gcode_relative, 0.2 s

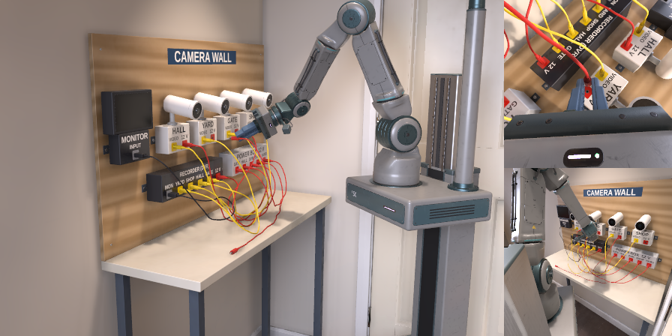R 490 -286 303, 86 -20 -47, 50 48 72, 11. Base. Camera 1076 1418 542, -34 -92 -19, -94 35 0

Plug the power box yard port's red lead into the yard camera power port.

G91 G1 X21.1 Y-22.6 Z-5.8 A0.0 B0.0 C0.0 S0.0
